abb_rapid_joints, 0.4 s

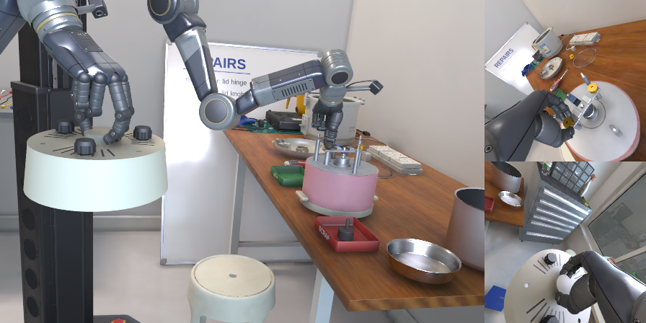R joints 69 42 -54 127 46 -103 12, 408 -268 306, 0 0 -100, 99 15 0, 32, tips 14 24 124, 24 69 125, 6 71 125, -10 43 56, -22 42 51. L joints 6 37 20 78 -52 -108 75, 449 456 188, 0 0 -100, 44 -90 0, 17, tips 15 -31 125, 24 -62 125, 7 -63 125, -10 -40 66, -21 -39 60. Torso joints 638. Base. Camera 927 -674 460, -53 80 -28, 81 58 9
T_ROB_R: MoveAbsJ [68.8,42.4,-54.1,126.7,46.1,-103.4,11.8], vmax, fine, tool0;
T_ROB_R: g_MoveTo 31.5;
T_ROB_R: Set_thumb [14.4,23.6,123.9];
T_ROB_R: Set_index [24.0,69.1,124.9];
T_ROB_R: Set_middle [6.1,71.1,125.2];
T_ROB_R: Set_ring [-10.0,43.0,55.7];
T_ROB_R: Set_little [-21.8,41.6,50.8];
T_ROB_L: MoveAbsJ [6.0,37.5,19.9,78.0,-52.3,-107.6,74.8], vmax, fine, tool0;
T_ROB_L: g_MoveTo 16.9;
T_ROB_L: Set_thumb [15.1,-30.5,124.6];
T_ROB_L: Set_index [24.0,-61.9,125.3];
T_ROB_L: Set_middle [6.6,-63.0,125.4];
T_ROB_L: Set_ring [-9.7,-40.2,65.8];
T_ROB_L: Set_little [-21.5,-38.9,59.5];
Set_torso [638.3];
Set_base [0.0,0.0,0.0];

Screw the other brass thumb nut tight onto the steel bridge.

T_ROB_R: MoveAbsJ [68.8,42.5,-54.0,126.8,46.2,-103.5,11.9], vmax, fine, tool0;
T_ROB_R: g_MoveTo 16.6;
T_ROB_R: Set_thumb [17.6,50.3,115.9];
T_ROB_R: Set_index [21.8,55.4,121.3];
T_ROB_R: Set_middle [6.0,57.8,120.8];
T_ROB_R: Set_ring [-10.4,42.6,55.7];
T_ROB_R: Set_little [-21.1,40.7,51.6];
T_ROB_L: MoveAbsJ [6.1,35.5,19.2,80.9,-50.6,-105.6,70.0], vmax, fine, tool0;
T_ROB_L: g_MoveTo 0.3;
T_ROB_L: Set_thumb [16.2,-40.1,122.2];
T_ROB_L: Set_index [23.5,-59.1,124.1];
T_ROB_L: Set_middle [6.3,-59.1,123.9];
T_ROB_L: Set_ring [-9.7,-40.2,60.9];
T_ROB_L: Set_little [-20.4,-40.4,54.8];
